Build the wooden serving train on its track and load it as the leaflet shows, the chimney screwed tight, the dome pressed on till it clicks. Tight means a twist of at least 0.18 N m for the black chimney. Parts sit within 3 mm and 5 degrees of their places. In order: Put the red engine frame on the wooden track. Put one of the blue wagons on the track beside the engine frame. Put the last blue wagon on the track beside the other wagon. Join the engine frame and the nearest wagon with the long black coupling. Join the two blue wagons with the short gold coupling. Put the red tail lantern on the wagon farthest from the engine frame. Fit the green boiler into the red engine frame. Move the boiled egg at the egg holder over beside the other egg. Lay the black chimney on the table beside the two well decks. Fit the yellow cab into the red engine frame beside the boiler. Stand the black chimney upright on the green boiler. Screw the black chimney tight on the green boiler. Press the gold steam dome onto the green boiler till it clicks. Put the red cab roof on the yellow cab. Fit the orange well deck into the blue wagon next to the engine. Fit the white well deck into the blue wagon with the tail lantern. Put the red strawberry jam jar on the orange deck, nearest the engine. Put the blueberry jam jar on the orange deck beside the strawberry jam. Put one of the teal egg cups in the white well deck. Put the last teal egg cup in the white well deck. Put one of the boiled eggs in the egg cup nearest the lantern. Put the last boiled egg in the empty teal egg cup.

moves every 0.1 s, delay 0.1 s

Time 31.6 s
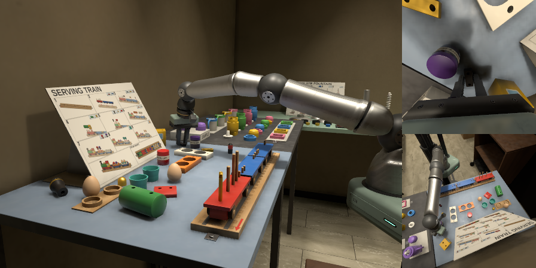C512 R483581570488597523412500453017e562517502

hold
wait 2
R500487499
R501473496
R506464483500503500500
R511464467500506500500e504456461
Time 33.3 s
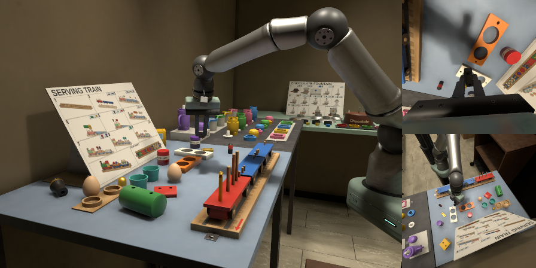C512 R506557505497596526400499492017e584475447

R520492441500511499500e524491465
R520492441500511499500
R520492441500511499500
R520492441500511499500
R519492441500511500500
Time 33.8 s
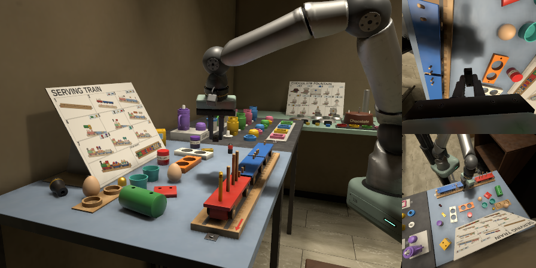C512 R517553472503597526401500513017e598471430

R519493441500511500500
R520493441500511499500
R519495444500510499500
R516508454499508500500
R512522467499506500500e506509481
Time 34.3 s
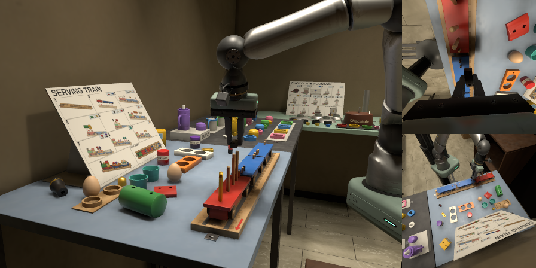C512 R528551442508597525405499531017e610470419

R506526482500504500500e499511484
R501522494
R500513501
R500506500
hold
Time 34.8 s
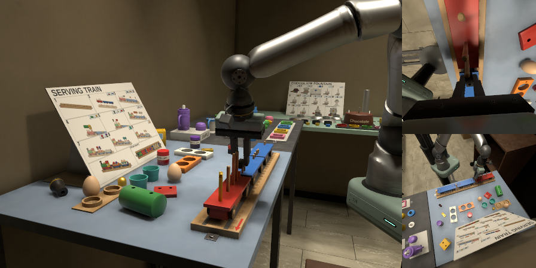C512 R530561437509597525406499535017e609473415

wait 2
R500501500
R500503501
R500504501500500499500
R500504500
R500505500
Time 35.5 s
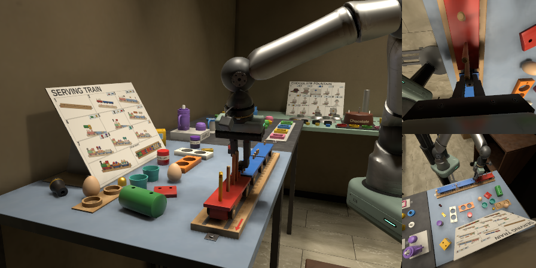C512 R529562438509596525406500535017e608474414

R501505501
R500506501
R500508501
R500500500
hold
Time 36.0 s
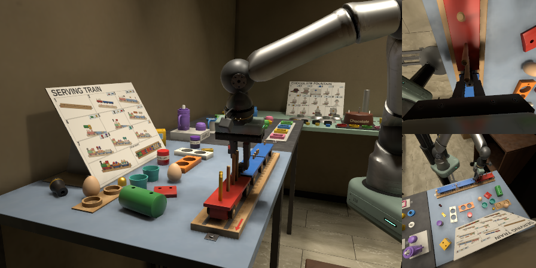C512 R529563438509597524406500535017e608474414

hold
hold
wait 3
R501501501500500501500
R501502501
R501504501
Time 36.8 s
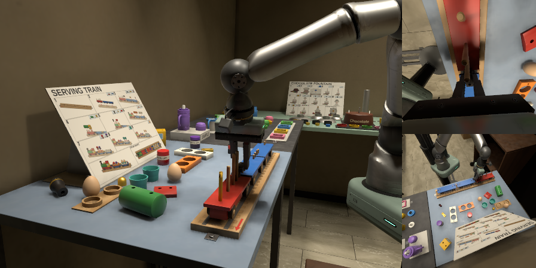C512 R530563438509597524406499535017e609474414

R500505500
R500504500
R500504500
R500505500
R500505500
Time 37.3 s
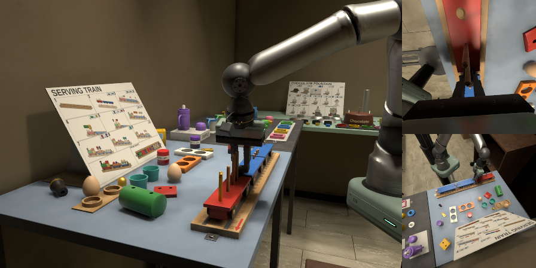C512 R530565438508597524406499535017e608475414

R500505500
R500504500
hold
hold
R500501500500501500510
R500500500500501500509
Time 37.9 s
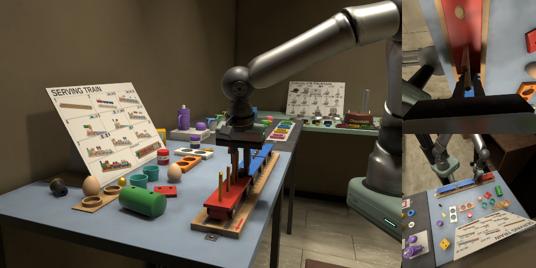C512 R530567438509597524406500535017e608475414

hold
hold
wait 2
R500487501
R499475505500501500507
R497474521499506501500
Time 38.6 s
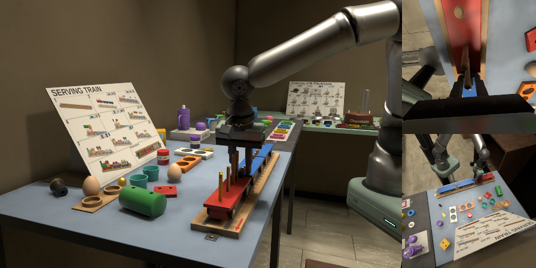C512 R530563438509597524407500536028e609473415

R494479538498511501500
R492489551497514501500
R491499556496516502500
R490504558497517502500
R490504558497517502500
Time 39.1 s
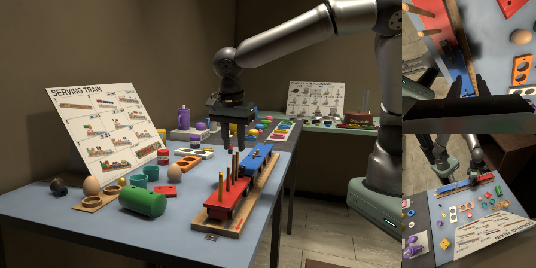C512 R526556463511598517418500557033e599472426

R489504558497517503500
R490504559497517503500
R490504558498517503500e471512526
R490504558498516504500e471514527
R489504558498516504500
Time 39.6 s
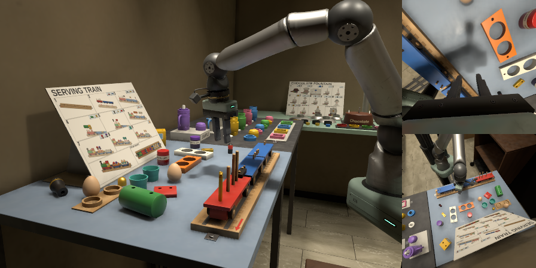C512 R520559495511599508441500581033e583478441

R489504559498517504500
R489504559498517504500
R490503559499517504500
R490504559499517504500
R489507556499516504500
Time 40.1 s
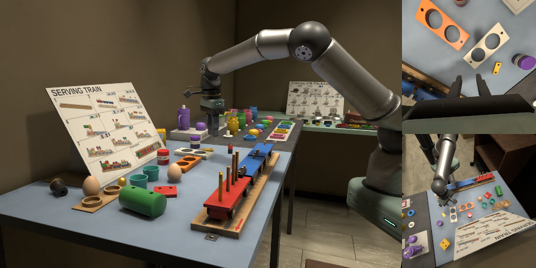C512 R514560528505600502470500595033e570488463

R491516546500513504500
R494526531500509503500
R497527515
R499521506501501501500
R500512500
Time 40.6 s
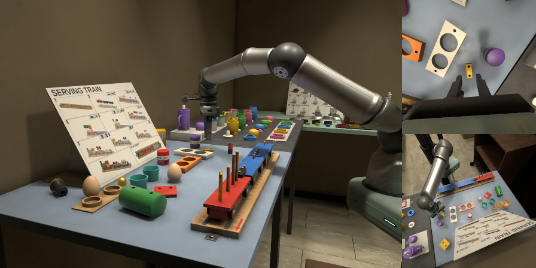C512 R510571546501600500488500599033e564497476

R500505499
R500502499500500500500
hold
hold
hold
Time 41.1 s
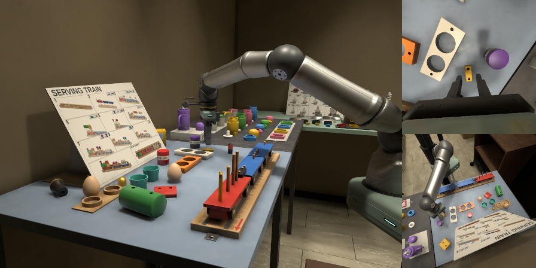C512 R510574546500600500488500599033e564497475

R500508500e497506498
R500516499499501500500
R499518498
R500514500
R500508500
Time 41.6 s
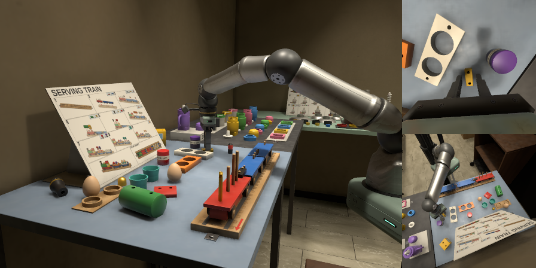C512 R510581546500600499489501599033e562501475

hold
hold
R500500500500500500476
hold
hold
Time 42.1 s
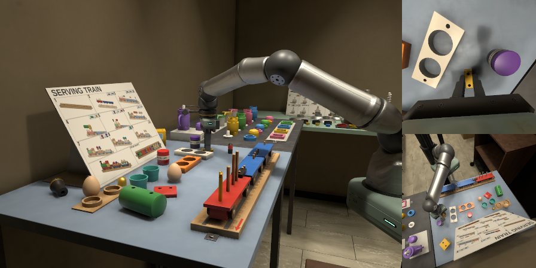C512 R510581546500600499489501599017e562501475

hold
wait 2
R500489499
R502477496500499500500
R508469486500493500500
R515468473500486500500
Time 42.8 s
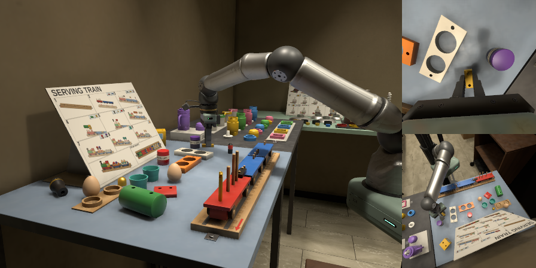C512 R512573543500600499484501599017e565495472

R522474462500481500500
R525481456500478500500
R526484454500477500500e532465464
R527484453500477499500
R527485452500477499500
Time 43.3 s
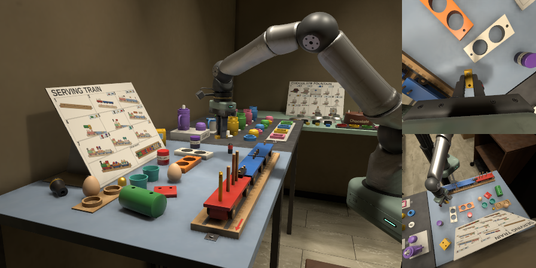C512 R525561519499600500446500584017e582475454

R527484452500476499500
R527484452500476499500
R527485453500477500500
R527485453500477500500
R526489455500477499500
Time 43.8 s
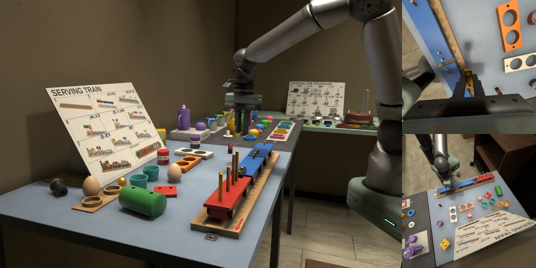C512 R540553493499600500415499552017e611458448

R520504465500482499500
R513519477499488499500
R506523488
R502519497500499500500
R500512500
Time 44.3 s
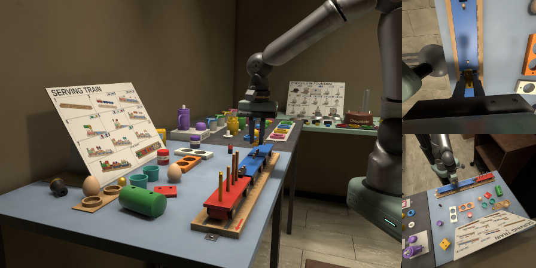C512 R547560482500600500406500534017e617456448

R500505500
hold
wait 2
R500501500
R500503501
R500505501501501499500
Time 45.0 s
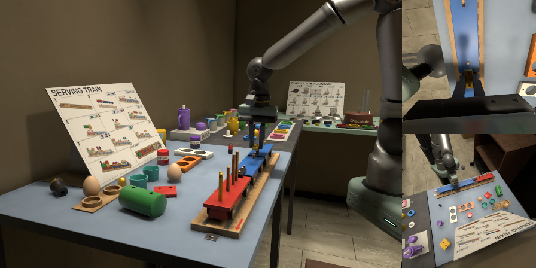C512 R547562482500600500406500534017e616456448

R500505500
R500504500
R500504500
R500505500
R500505500
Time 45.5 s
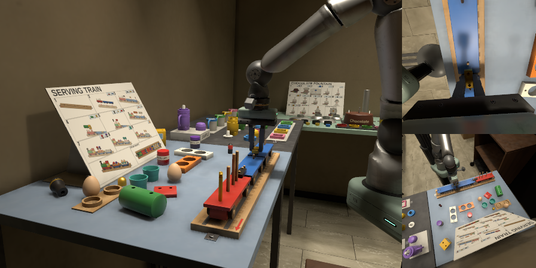C512 R547564482501600501406500535017e614457446

R500505500
R500505500
R500505500
R500504500
R500503500
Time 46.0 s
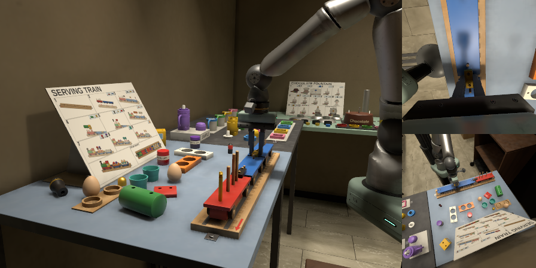C512 R547567482501600501406500535017e612458446

hold
hold
R500501500500500500510
R500500500500500500509
hold
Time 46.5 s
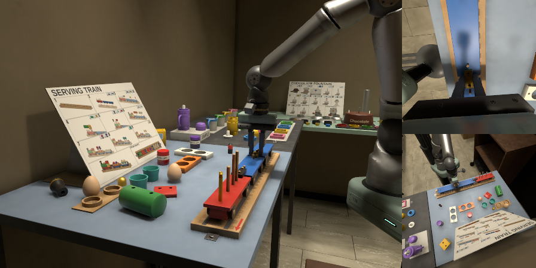C512 R547567482501600500406500535026e612458446

hold
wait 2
R500487501
R499475505500499500508
R495473521
R489477539
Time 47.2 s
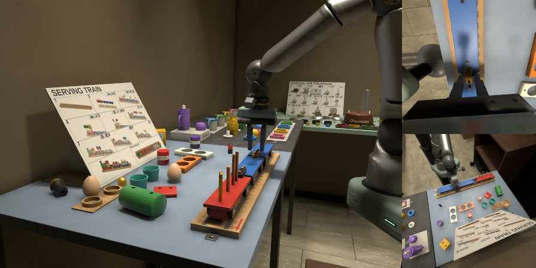C512 R546560484500600500406500534034e615457449

R487487552500499500500e473510507
R486497558
R485501560500499500500
R486501561
R486501560500499501500
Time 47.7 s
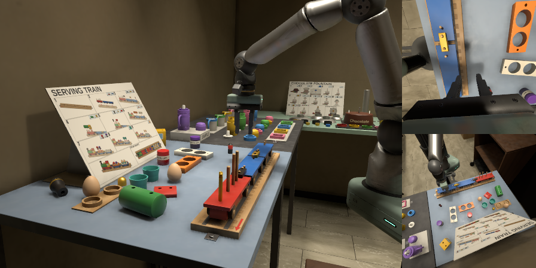C512 R539556515501600500406500533034e596464457

R486504557
R488514547501499500500
R491524533501499500500
R495526518
R499522506500500501500
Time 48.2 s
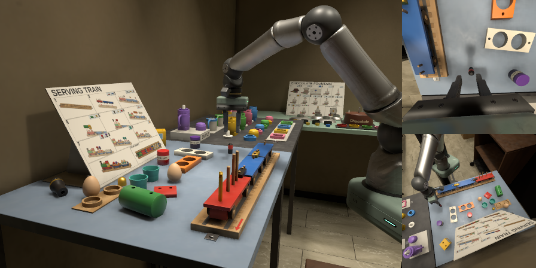C512 R532563540501600500405501532034e582475471

R500514500
hold
R500501500
hold
hold
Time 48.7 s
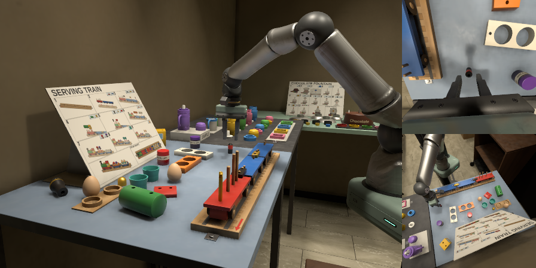C512 R532568540500600500405500531034e581476471

hold
R500510500
R500520500
R500522500
R500517500
R500509500
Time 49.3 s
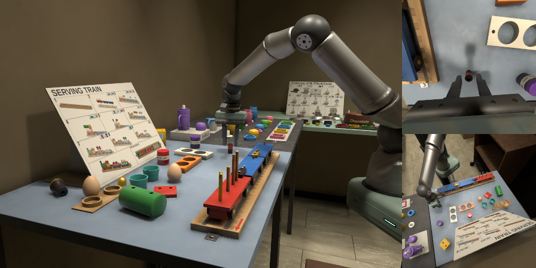C512 R532576540500600500405500531034e578479472

hold
hold
R500500500500501500478
hold
hold
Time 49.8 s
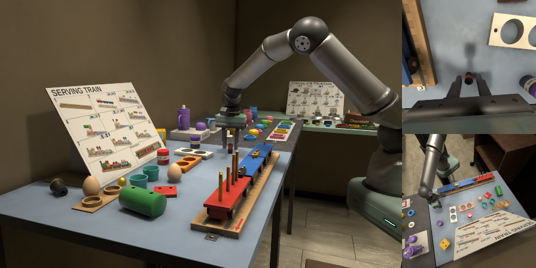C512 R532577540500600500405500532019e578479472

hold
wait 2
R501489499e502497495
R504477498
R513469492
R525466487
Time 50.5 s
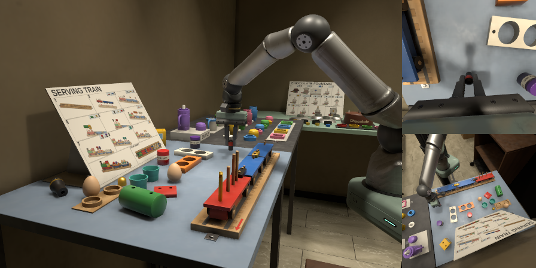C512 R534571539500600500405500532018e582475469

R533466480500499500500
R539469478
R541470477
R540474477
R534490481
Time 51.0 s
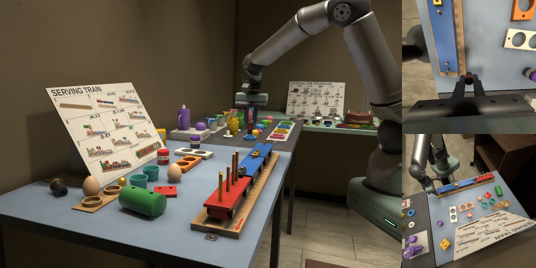C512 R553553528499600501405499531018e609458462

R525506486
R513514492
R505516497500500499500
R500512500
R499505500
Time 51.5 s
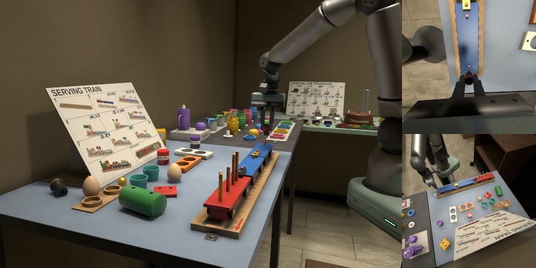C512 R563557523500600500405500531018e613456462

R500501500
hold
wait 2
R499502501
R499504501
R500506500
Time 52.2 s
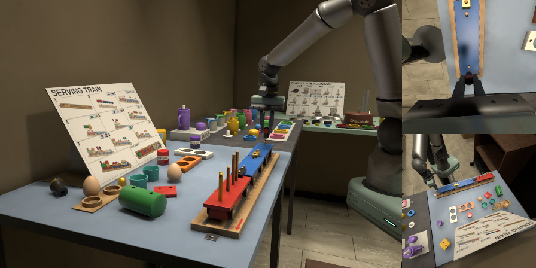C512 R562558523500600500405500531018e612456462

R500506500
R500505500
R500505500
R500506500
R500506500
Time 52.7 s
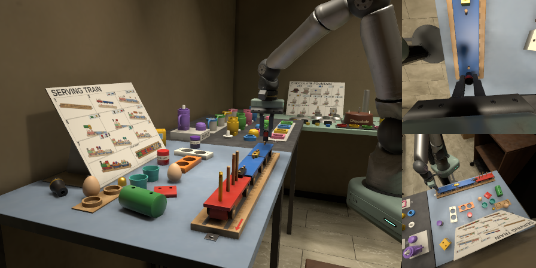C512 R562561523500600500405500531018e610457462

R500505500
R500505500
hold
hold
hold
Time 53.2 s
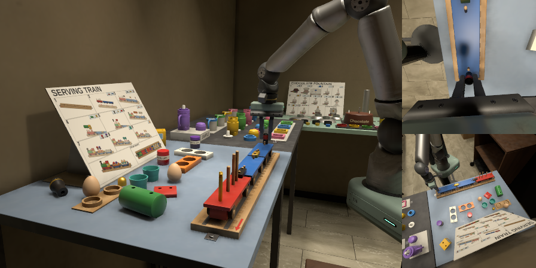C512 R562564523500600500405500531018e609458462

R500501500500500500510
R500501500500500500509
R500500500
hold
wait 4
R500488500
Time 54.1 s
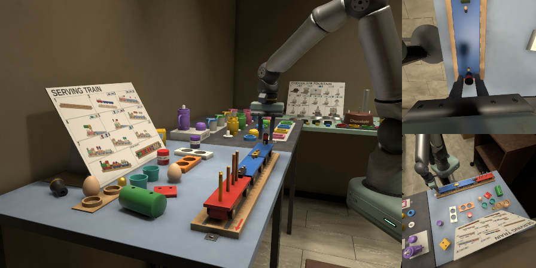C512 R562564523500600500405500531027e609458462

R499476498
R493468489500497500500
R483467479500493500540e518494494
R474479467500489499540e507499490
R466494458500486499540e496503488
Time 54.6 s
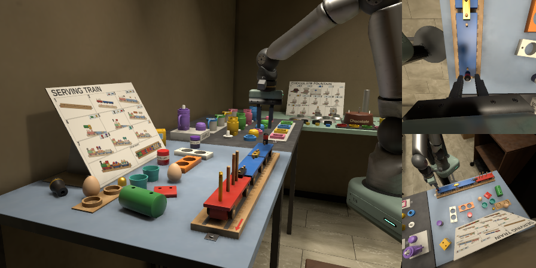C512 R557549517500600500403500524044e618455459

R463501455500484500500e489505486
R464502454499484500500
R464503454499485500500
R463503454500485500500
R464502454500484500500
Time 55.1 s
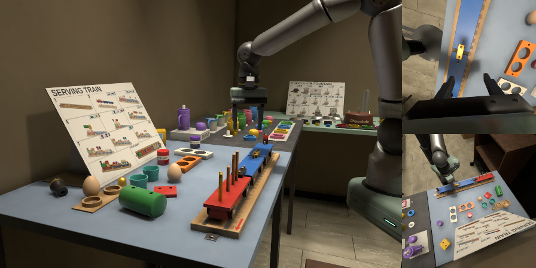C512 R537550492501600500400501495068e610458451

R464502455499484501500
R464502455499485501500
R464502454500485500500
R463502455500485500500
R463502455499484501500
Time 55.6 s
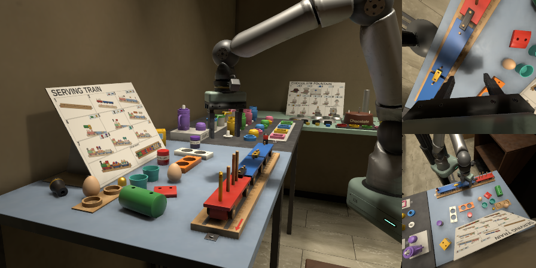C512 R517551466501600501406501466068e598466442

R464502455499484501500
R464502455500485500500
R464502454500485500500
R464502454500485501500e473529485
R464502455499485501500
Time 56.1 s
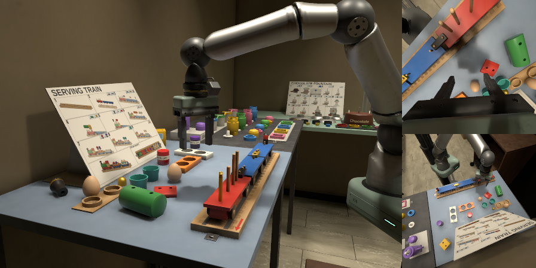C512 R497552440501600500420501439068e584480434

R464503456499485500500
R467502461500486500500
R471502464500488501500
R475507469499490501500
R479519475499491500500
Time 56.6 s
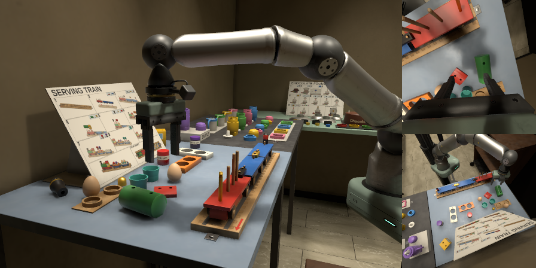C512 R479553418500600500439500421068e567503432

R484527482500494500500
R492525491
R498518498
R500509500
R500504500
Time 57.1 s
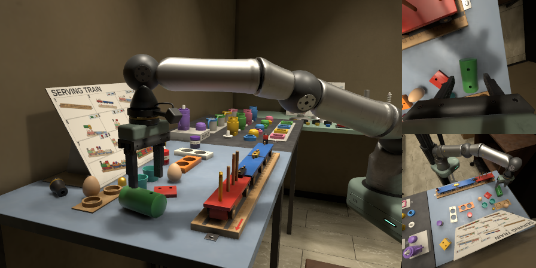C512 R474565412501600500445501417068e562514432

hold
R500500500500499500500
hold
hold
R500509500
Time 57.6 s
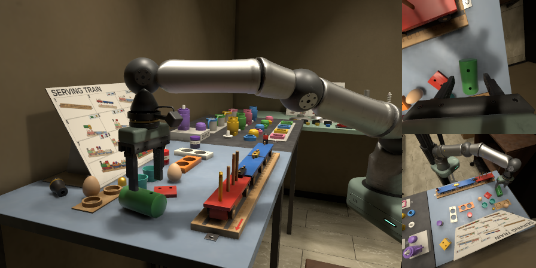C512 R474565411500600500445500416068e562514432

R500519500
R500524500
R500524500
R500520500
R500515500500499501500
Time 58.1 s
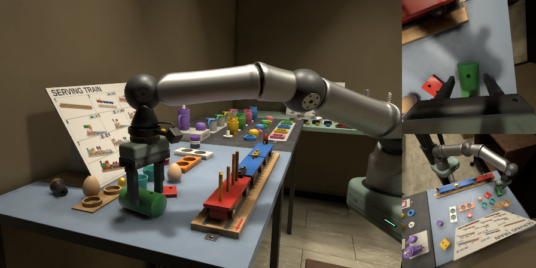C512 R474576411501600500445501416068e562514430

R500508500
R500502500500500500500
hold
R500500500500500500475
hold
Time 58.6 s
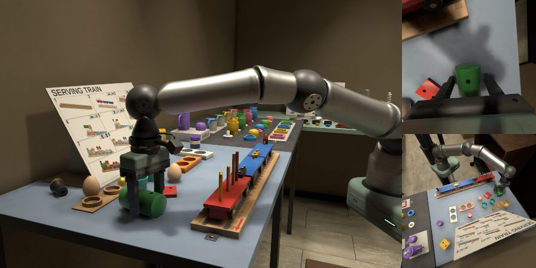C512 R474579412500600500446500416066e563514429

hold
hold
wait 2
R500487500500501500500
R503474499500504500500
R513463497500512500500
